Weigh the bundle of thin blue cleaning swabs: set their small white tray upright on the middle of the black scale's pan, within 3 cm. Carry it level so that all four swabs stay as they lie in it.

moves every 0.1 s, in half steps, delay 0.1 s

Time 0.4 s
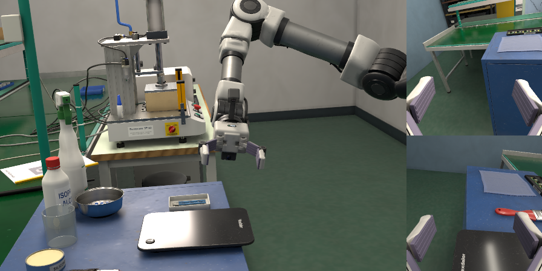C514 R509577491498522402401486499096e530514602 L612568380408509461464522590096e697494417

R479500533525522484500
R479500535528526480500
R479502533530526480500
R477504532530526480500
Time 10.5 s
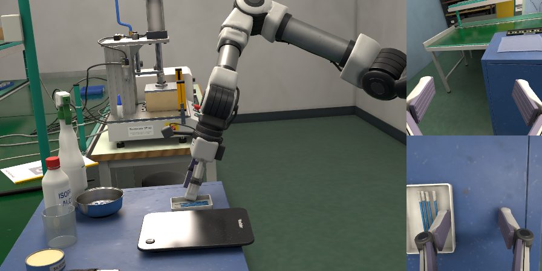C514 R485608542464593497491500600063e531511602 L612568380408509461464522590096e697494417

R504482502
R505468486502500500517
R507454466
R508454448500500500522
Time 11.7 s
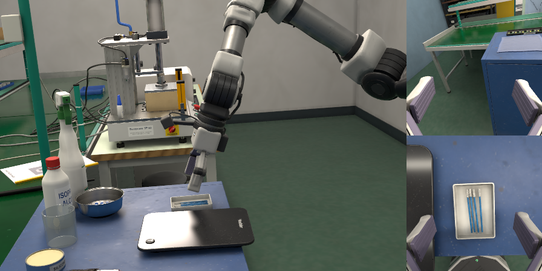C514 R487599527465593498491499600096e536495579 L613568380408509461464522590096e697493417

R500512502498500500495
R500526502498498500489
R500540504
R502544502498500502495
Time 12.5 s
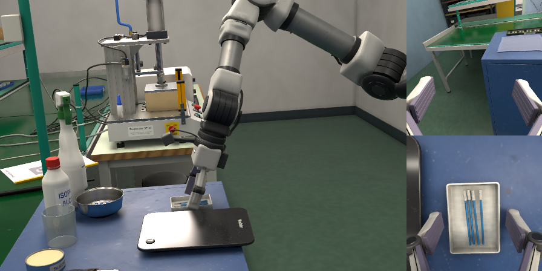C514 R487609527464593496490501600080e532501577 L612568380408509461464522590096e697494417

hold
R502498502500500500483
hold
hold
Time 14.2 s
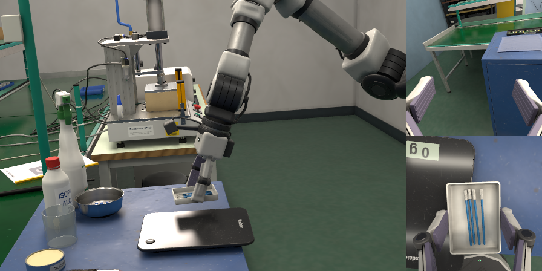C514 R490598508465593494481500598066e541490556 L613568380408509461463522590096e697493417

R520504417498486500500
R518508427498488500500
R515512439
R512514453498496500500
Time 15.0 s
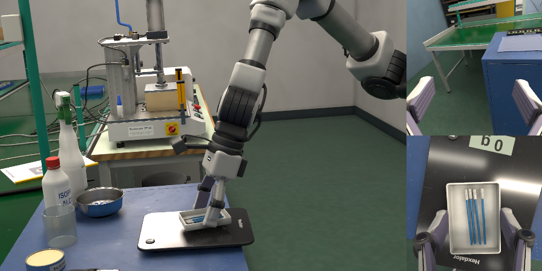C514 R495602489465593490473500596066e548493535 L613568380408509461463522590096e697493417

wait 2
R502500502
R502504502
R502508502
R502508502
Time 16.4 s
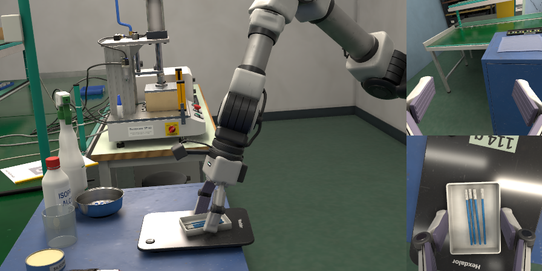C514 R494605489465593490473500596066e547494534 L613568380408509461464522590096e697494417

hold
hold
R502500502500500500530
hold
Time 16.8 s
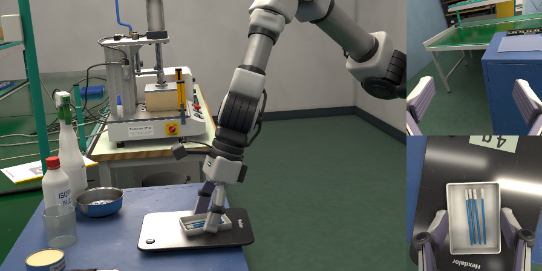C514 R495605489465593490473500596066e547494534 L613568380408509461464522590096e697493417

hold
hold
R502496504
R502484504
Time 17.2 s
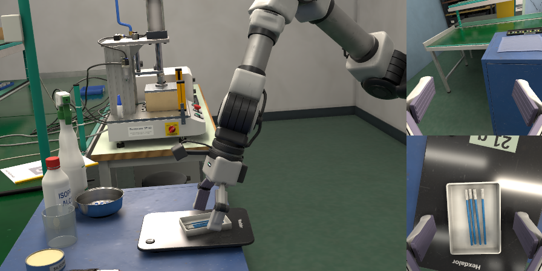C514 R495605489465593490473500596096e547494534 L613568380408509461464522590096e697493417

R502468502
R508436503
R516406505
R529390510
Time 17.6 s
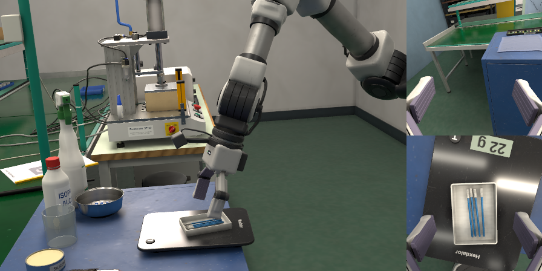C514 R496594489465593490473500596096e551488538 L613568380408509461464522590096e697493417

R539392513
R537418513
R529446510
R516476507
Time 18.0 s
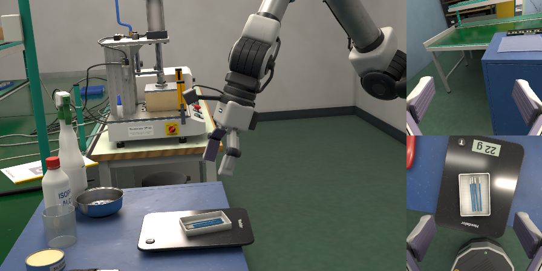C514 R502577491465593490473501596096e560477544 L613568380408509461463522590096e697494417

R506492504
hold
hold
hold
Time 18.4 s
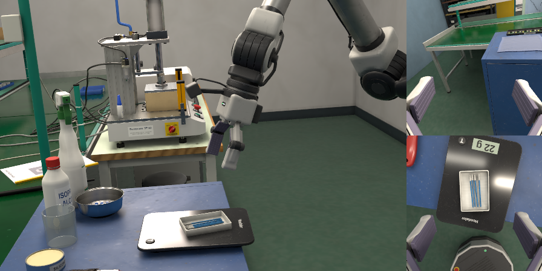C514 R503576491465593490473500596096e561476545 L613568380408509461464522590096e697494417

hold
hold
hold
hold
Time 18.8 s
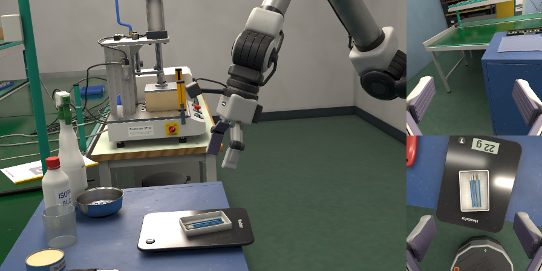C514 R503576491465593490473500596096e561476545 L613568380408509461464522590096e697493417

hold
hold
hold
hold
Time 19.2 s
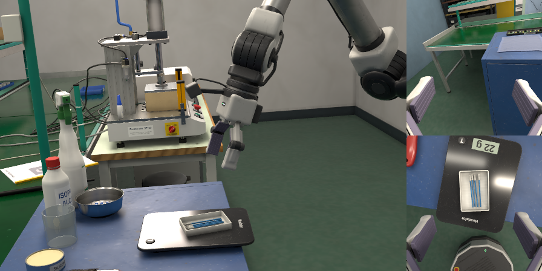C514 R503576491465593490473500596096e561476545 L613568380408509461464522590096e697494417

done
